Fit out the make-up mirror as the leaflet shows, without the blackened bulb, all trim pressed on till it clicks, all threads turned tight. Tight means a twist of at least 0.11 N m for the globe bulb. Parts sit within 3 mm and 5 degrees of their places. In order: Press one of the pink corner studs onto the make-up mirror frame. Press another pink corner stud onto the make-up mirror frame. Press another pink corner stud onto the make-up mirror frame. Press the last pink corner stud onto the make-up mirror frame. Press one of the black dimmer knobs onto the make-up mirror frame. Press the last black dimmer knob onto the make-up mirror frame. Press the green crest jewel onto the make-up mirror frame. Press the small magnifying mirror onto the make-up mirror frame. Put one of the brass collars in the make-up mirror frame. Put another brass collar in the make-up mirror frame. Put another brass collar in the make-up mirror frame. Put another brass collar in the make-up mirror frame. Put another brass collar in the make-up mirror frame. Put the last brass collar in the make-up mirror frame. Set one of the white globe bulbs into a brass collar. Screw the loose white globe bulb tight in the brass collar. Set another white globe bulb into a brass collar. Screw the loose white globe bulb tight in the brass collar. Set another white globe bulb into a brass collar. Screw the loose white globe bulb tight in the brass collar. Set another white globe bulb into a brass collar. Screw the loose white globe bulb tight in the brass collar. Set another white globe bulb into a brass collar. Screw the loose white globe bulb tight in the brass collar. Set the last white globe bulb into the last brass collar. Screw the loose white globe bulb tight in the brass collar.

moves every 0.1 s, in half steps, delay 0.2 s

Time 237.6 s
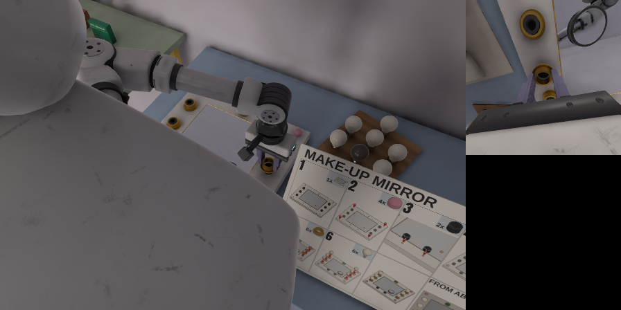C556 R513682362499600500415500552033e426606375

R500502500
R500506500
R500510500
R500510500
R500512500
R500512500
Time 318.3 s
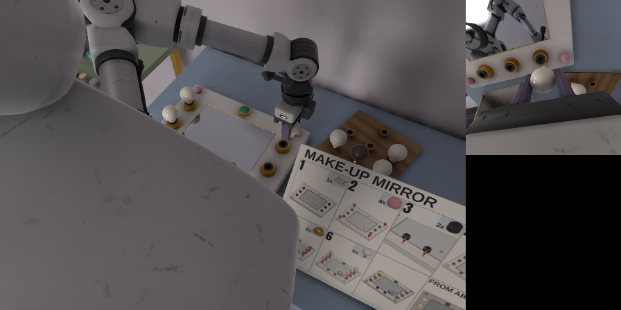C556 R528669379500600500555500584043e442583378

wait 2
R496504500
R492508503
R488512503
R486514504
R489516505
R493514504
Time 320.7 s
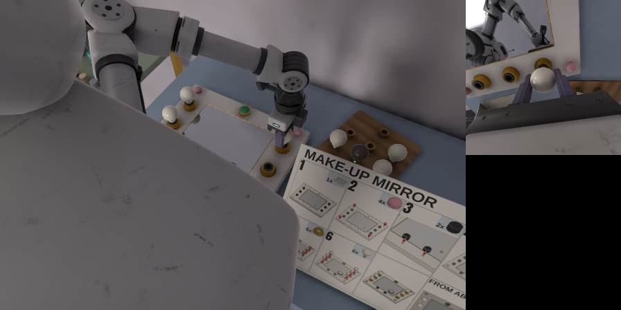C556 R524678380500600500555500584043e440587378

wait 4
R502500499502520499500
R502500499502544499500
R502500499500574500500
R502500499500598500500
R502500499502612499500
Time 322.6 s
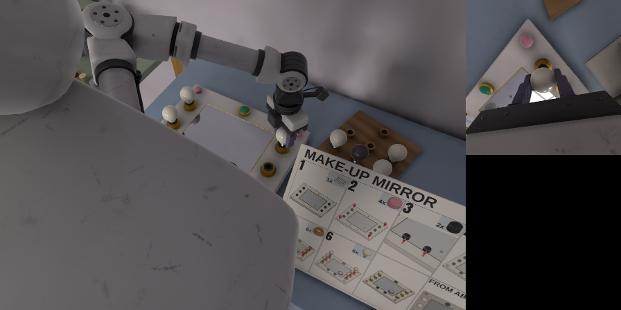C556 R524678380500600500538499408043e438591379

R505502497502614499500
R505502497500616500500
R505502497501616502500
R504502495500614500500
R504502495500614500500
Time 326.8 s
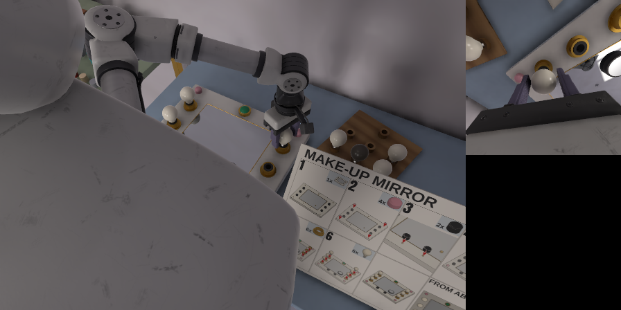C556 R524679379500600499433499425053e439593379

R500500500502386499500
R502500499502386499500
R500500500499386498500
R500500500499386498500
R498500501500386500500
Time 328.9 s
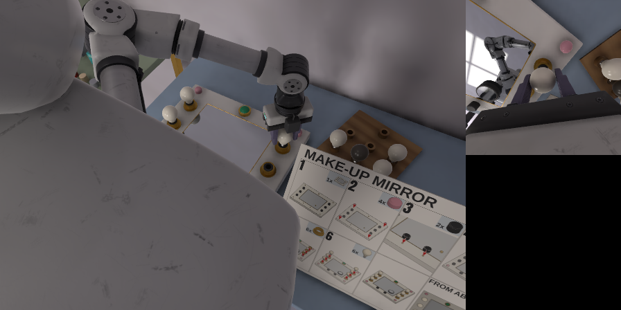C556 R524679379500600500598500519044e440588379

R501500502500592500496
R503500501500608500500
R503500501500614500500
R503500501500616500500
R503500501500616500500
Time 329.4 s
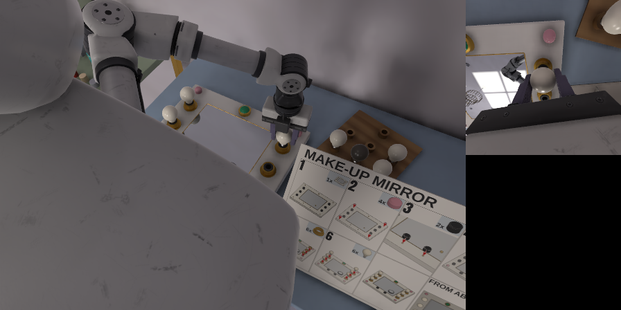C556 R524679379500600500583500445043e439590379

R504500500500614500500
R504500500500614500500e501510502
R504500500500616500500
R506500499500616500500
R505500497500616500500
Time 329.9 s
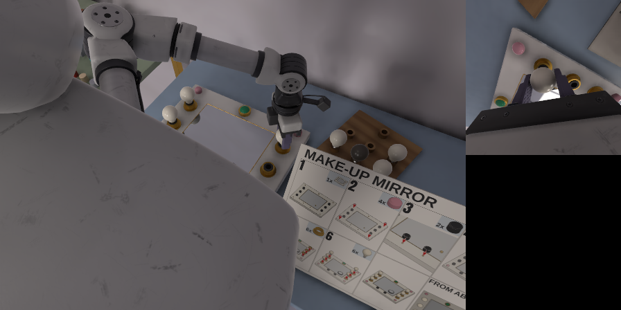C556 R524679380500600500495500400043e438592379

R505500497500616500500
R505500497500616500500
R504500495500616500500
R504500495500616500500
R504500495498616501500
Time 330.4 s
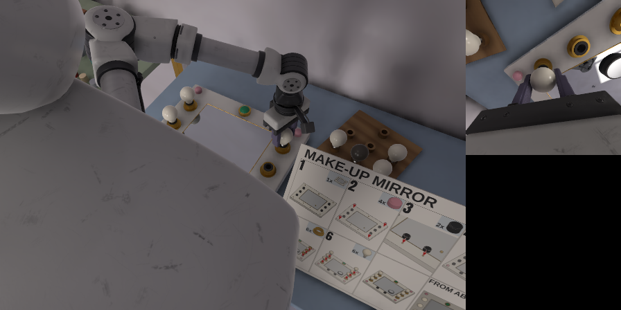C556 R524679380499600500411500454043e438593379

R501500494498616501500
R501500494498614501500
R501500494500614500500
R501500494501616502500
R500500496501610502500
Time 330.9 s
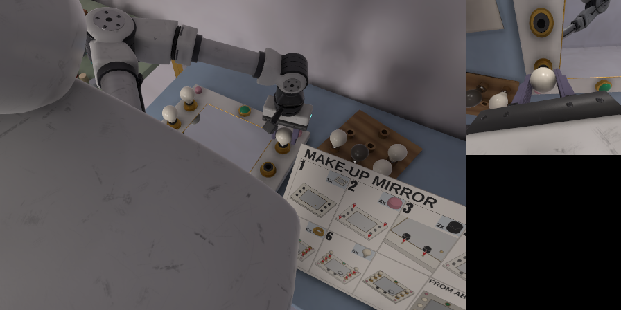C556 R524679380500600500415500553043e438594379

R500500496499582503500
R498500497499550503500
R498500497500524500500
hold
hold
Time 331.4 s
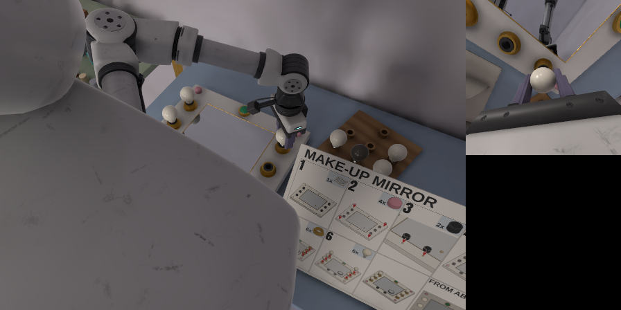C556 R524679380500600500472500596043e438594379

R500500500
hold
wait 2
R499500498500498500510
R499500498500496500500
R499500498500484500500
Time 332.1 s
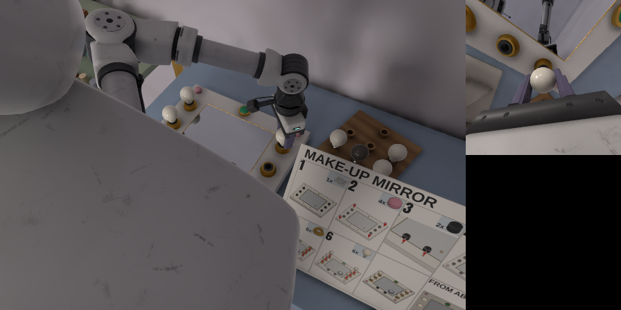C556 R524679380500600500473500596043e438594379

R498500497500470500500
R499500498500448500500
R500500500500428500500
R501500502500408500500
R500500500500394500500
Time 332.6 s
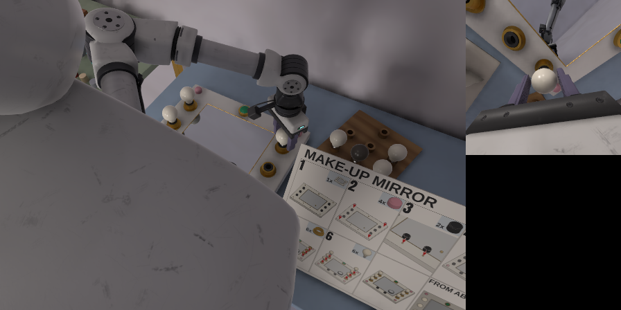C556 R524679379500600500441500580053e438593379

R500500500499388498500
R500500500499386498500
R500500500499386498500
R500500500500386500500
R500500500500386500500
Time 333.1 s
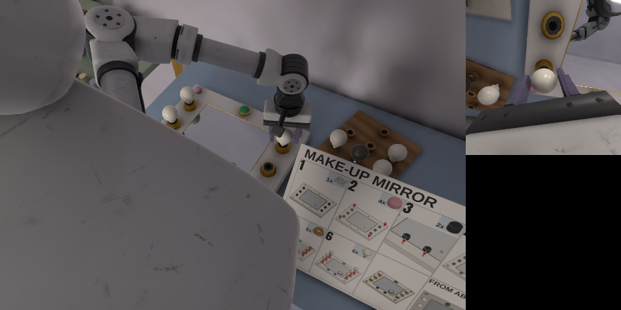C556 R524679380500600500400500503053e439592379

R500500500500386500500
R500500500499386498500
R500500500499386498500
R500500500500386500500e500500500
R502500499500386500500
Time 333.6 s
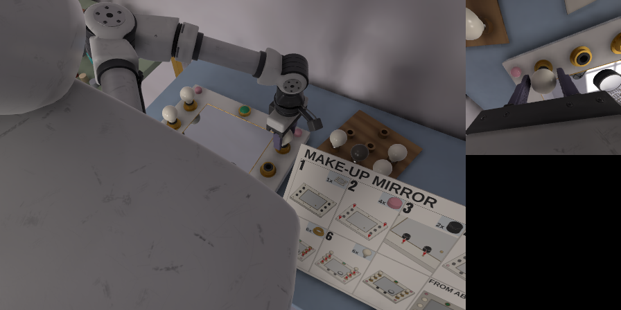C556 R524679380500600499456500410053e439591379

R502500499499386498500
R500500500499386498500
R498500501500386500500
R500500500500386500500
R500500500500386500500
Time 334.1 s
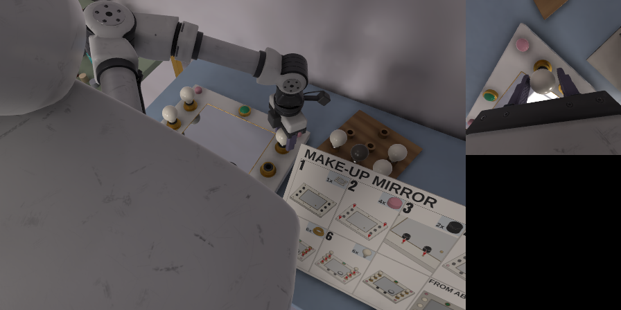C556 R524679380501600499546499411053e439590379

R500500500500386500500
R500500500500386500500
R500500500500388500500e500496500
R500500500500408500500
R500500500500434500500
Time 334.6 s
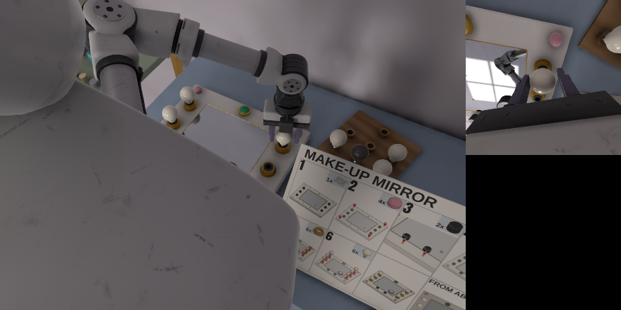C556 R524679380500600500600500495053e440587379

R500500500500464500500
hold
hold
hold
R500500500500502500487
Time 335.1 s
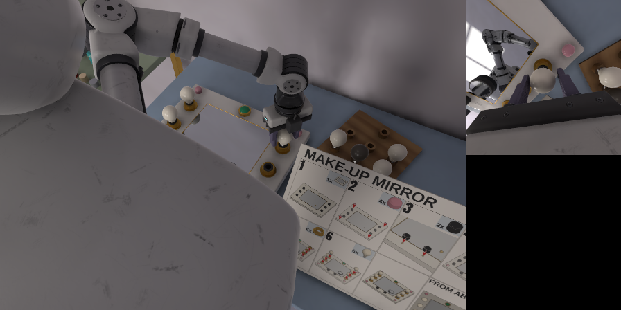C556 R524679380500600500593500536053e440587379

R500500500500504500500
R500500500500514500500
R500500500500530500500
R500500500500552500500
R503500501500572500500
R503500501500592500500
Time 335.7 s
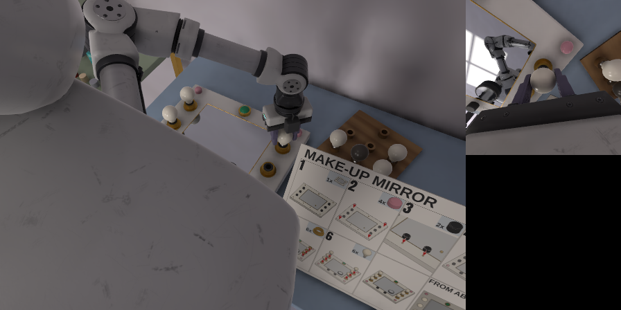C556 R524679380500600500598500520044e440587379

R503500501502608499496
R503500501502614499500
R503500501500614500500
R503500501500614500500
R503500501500614500500
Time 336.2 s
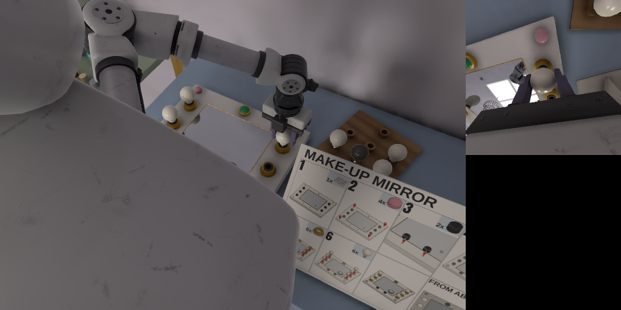C556 R524679380500600500577500436043e439589379

R504500500500616500500
R504500500500616500500
R504500500502614499500
R504500500502614499500
R504500500500614500500
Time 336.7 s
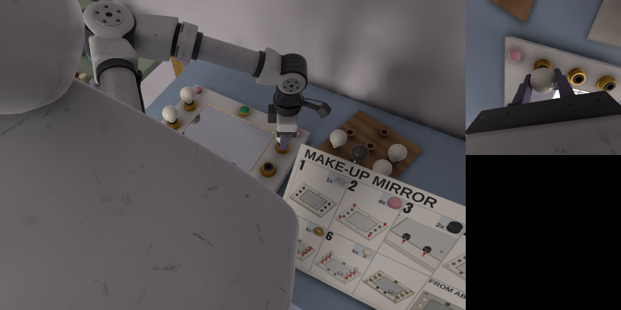C556 R524679380500600499473499404043e439591379

R503500498500616500500
R503500498500616500500
R503500498500614500500
R503500498500614500500
R503500498500614500500
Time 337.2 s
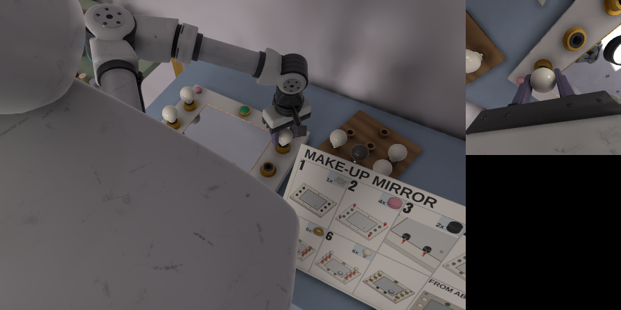C556 R524680380500600500406499465043e439592379

R503500498500616500500
R502500496500616500500
R501500497500614500500
R501500497501610502500
R502500499501590502500
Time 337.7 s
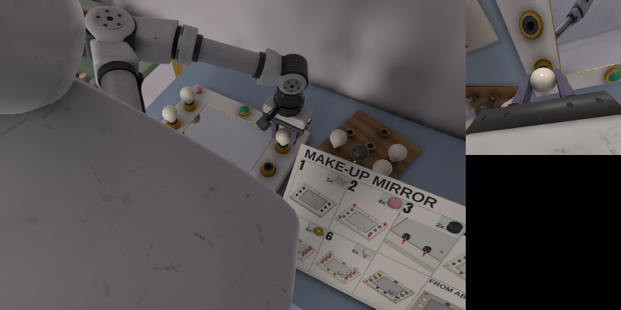C556 R524680380500600500423500563043e439593379

R502500499500566500500
R502500499500536500500
hold
hold
R502500499502498499510
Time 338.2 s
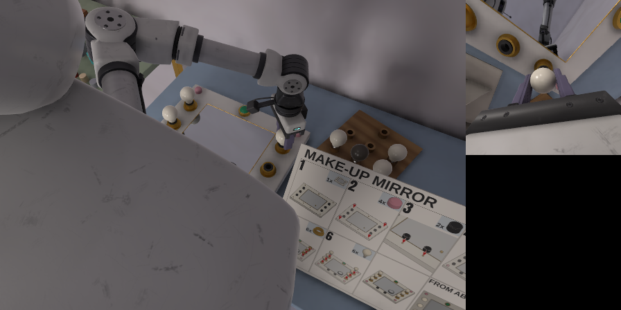C556 R524680380499600500473500596043e439593379

R502500499502496499500
R502500499500484500500
R502500499500470500500
R498500501500448500500
R498500501500428500500e500504500
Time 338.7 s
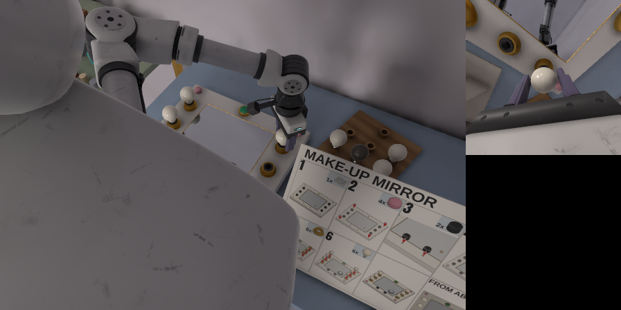C556 R525680380500600500462500593053e439593379

R500500500500406500500
R500500500500394500500
R500500500500388500500
R500500500499386498500
R500500500501386497500
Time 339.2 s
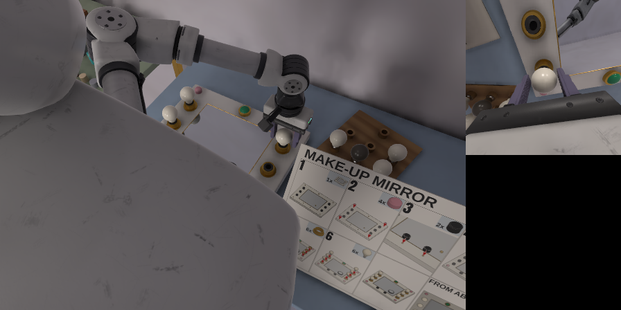C556 R524680380499600500406499533053e439593379

R500500500500386500500
R499500498500386500500
R500500500500386500500
R500500500499386498500e497502499
R500500500499386498500
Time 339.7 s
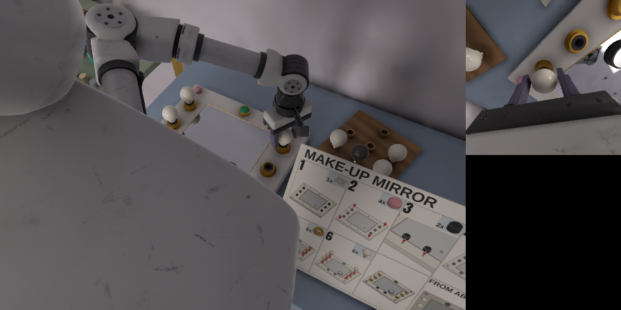C556 R524680380500600500417500444053e439592379

R500500500500386500500
R500500500500386500500
R500500500500386500500
R500500500500386500500
R500500500502386499500
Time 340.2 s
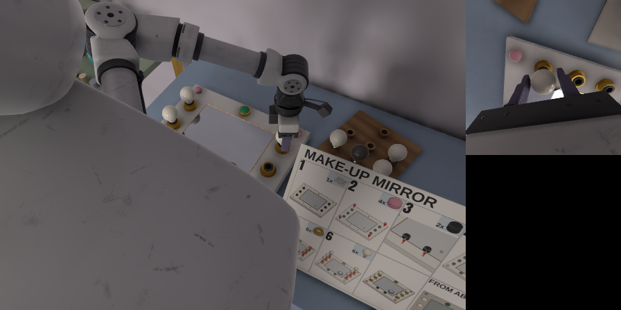C556 R524680380500600500507500400053e439591379

R500500500501386497500
R500500500499386498500e497500499
R500500500500384500500
R500500500500386500500
R500500500500390500500
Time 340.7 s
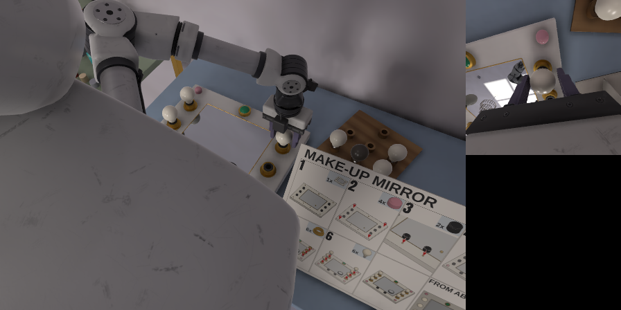C556 R524680380500600500594500466053e440589379

R500500500500408500500
R500500500500432500500
R500500500500462500500
hold
hold
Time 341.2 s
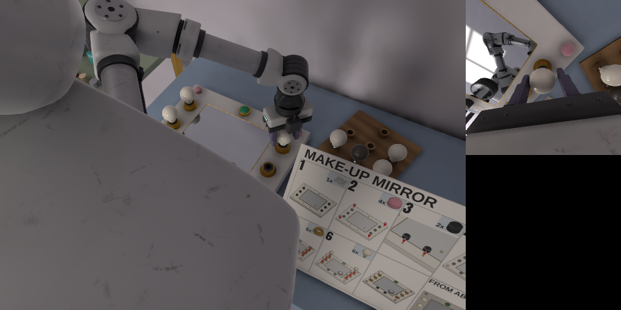C556 R524680380500600500593500537053e441587379

hold
R500500500500502500487
R500500500500504500500
R500500500500514500500
R500500500500530500500
R501500502500552500500
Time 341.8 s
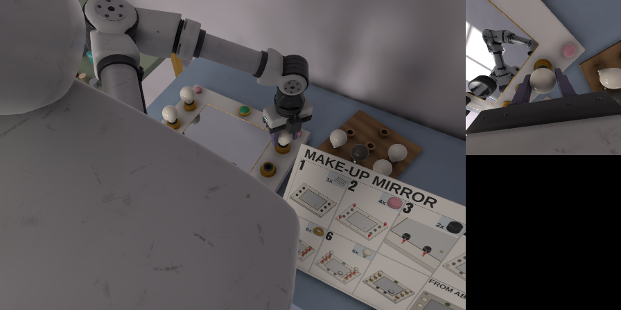C556 R524680380500600500594500535044e441587379

R501500502500572500500
R503500501500594500496
R503500501500608500500
R503500501500614500500
R503500501500614500500
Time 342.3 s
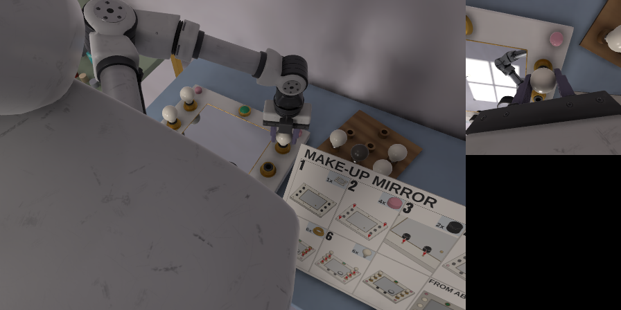C556 R524680380500600500597500474043e440588379

R503500501500616500500
R503500501500616500500
R503500501500616500500
R504500500500616500500
R504500500502614499500
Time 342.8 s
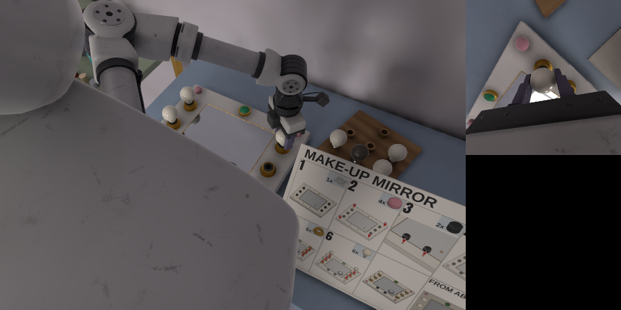C556 R524680380500600499516499401043e439590379

R504500500502614499500
R504500500500616500500
R503500498500616500500
R503500498500616500500
R503500498500616500500
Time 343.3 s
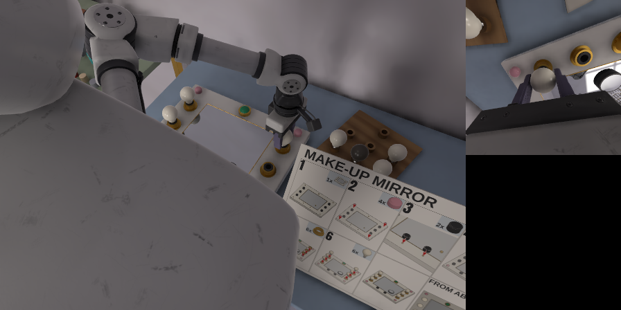C556 R524680380500600499430499428043e439591379

R503500498500616500500
R503500498500616500500
R502500499500616500500
R502500499500608500500
R501500497500572500500
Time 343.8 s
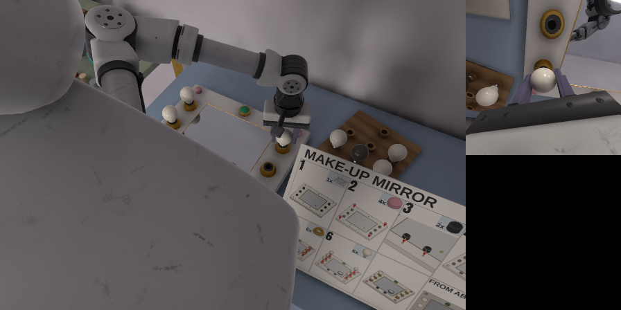C556 R524680380500600500406500534043e439593379

R502500499500532500500
R502500499
R502500499500504500500
hold
hold
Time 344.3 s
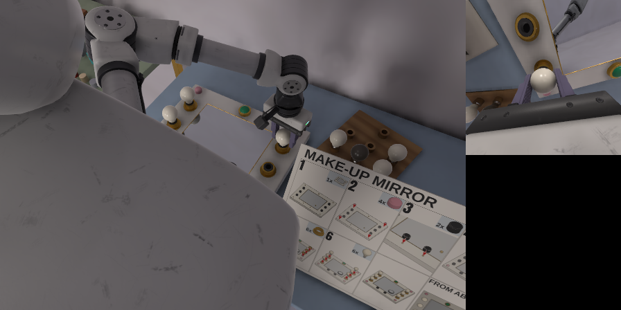C556 R524680380500600500422500563043e439593379

R502500499500502500518
hold
hold
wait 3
R500494500
R500482500
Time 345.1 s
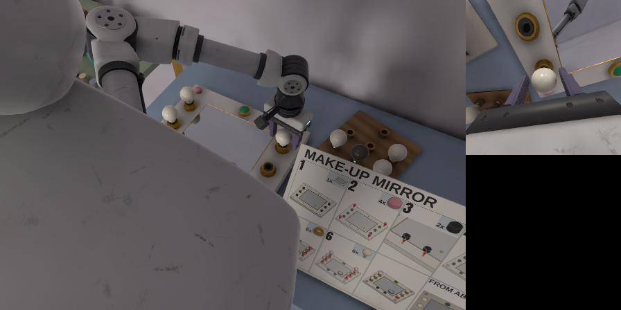C556 R524680380500600500423500563061e439593379

R500462500500482500500
R502442499500450500500
R524436497500426500500
R559444492500418500500
R588462485500418500500
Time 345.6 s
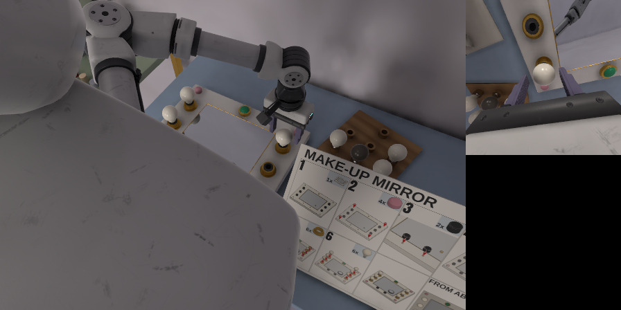C556 R524673380500600500413500550061e438588378

R603480483500418500500
R609494482499418498500
R610504483499418498500
R610510483502420499500
R610512483502420499500
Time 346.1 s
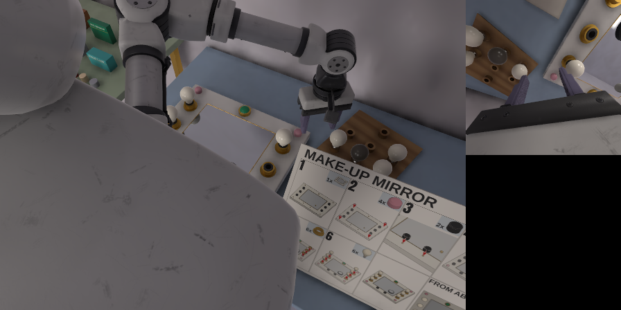C556 R546664376499600499403499477061e460583381

R609514482501418497500
R607516483499418498500
R604520485499418498500
R599520485501418497500
R584520488501424497500
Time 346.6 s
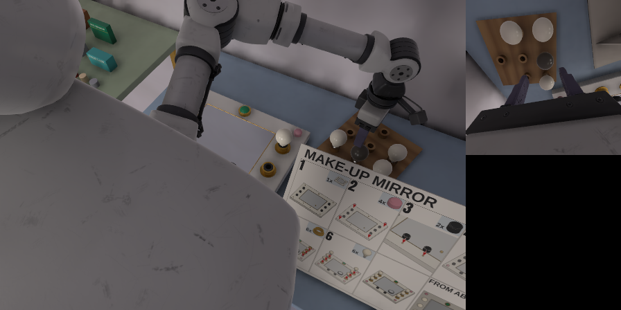C556 R575667372499600499444499417061e489585379

R563520491502432499500
R542516495502448499500
R524510497502470499500
R513506499499486498500
hold
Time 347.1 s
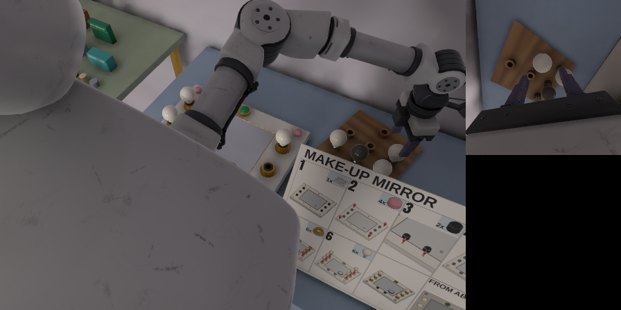C556 R595673369500600500507500400061e509590372

hold
hold
hold
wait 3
R500510500
R500524500
